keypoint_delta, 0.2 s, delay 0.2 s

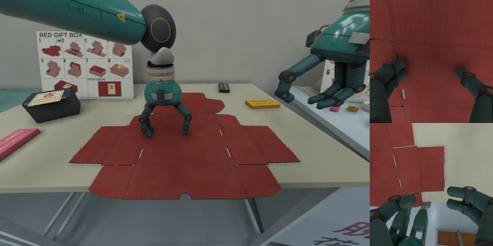R 248 119 240, -14 99 1, 99 14 -1, 48, tips 0 -33 130, 12 32 130, -12 32 130. L -52 225 286, 0 100 0, 100 0 1, 88, tips 0 53 145, 12 -52 146, -12 -52 146. Base. Head 0 35. Camera 244, 0 57 82, 100 0 0

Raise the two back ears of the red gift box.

R500500500504501499495500499t500500500i500500500m500500500 L498504518496501500505501501t500500499i500500500m500500500 B500500500
